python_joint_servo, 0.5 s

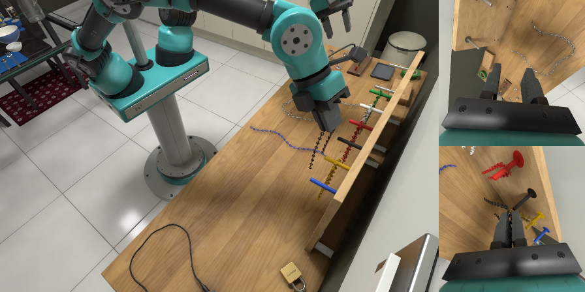R joints -22 54 61 -38 43 -40, 861 -26 1078, 55 6 -83, 82 -21 53, 6. L joints -7 24 103 -49 32 -26, 696 281 1098, 50 5 -86, -78 -40 -48, 36. Camera 988 -419 1472, -50 39 -78, 69 72 -9
right.servo_j([-0.385, 0.949, 1.073, -0.656, 0.752, -0.693])
right.gripper.move(0.006)
left.servo_j([-0.127, 0.426, 1.802, -0.857, 0.567, -0.449])
left.gripper.move(0.036)

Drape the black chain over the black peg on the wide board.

right.servo_j([-0.370, 1.104, 0.749, -0.544, 0.880, -0.853])
right.gripper.move(0.000)
